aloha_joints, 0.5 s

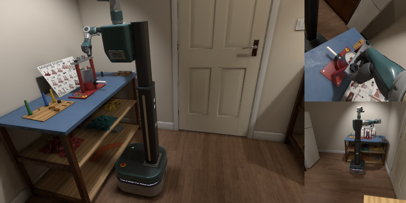R joints 98 60 -100 69 132 -90 -94, 533 -330 1061, 1 1 -100, -19 98 1, 24, tips 15 20 124, 15 74 125, 6 43 74, -10 40 66, -21 39 59. Torso joints 741. Base. Camera -495 1119 1349, 28 -86 -43, -96 -27 -7
[1.714, 1.054, -1.749, 1.199, 2.306, -1.578, -1.636, 0.25, 0.015, 0.020, 0.124, 0.015, 0.074, 0.125, 0.006, 0.043, 0.074, -0.010, 0.040, 0.066, -0.021, 0.039, 0.059, 0.741, 0.000, 0.000, 0.000]

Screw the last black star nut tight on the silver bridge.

[1.711, 0.831, -1.791, 0.979, 2.203, -1.970, -2.254, 0.15, 0.015, 0.027, 0.124, 0.015, 0.068, 0.125, 0.006, 0.043, 0.074, -0.010, 0.040, 0.065, -0.021, 0.039, 0.059, 0.741, 0.000, 0.000, 0.000]
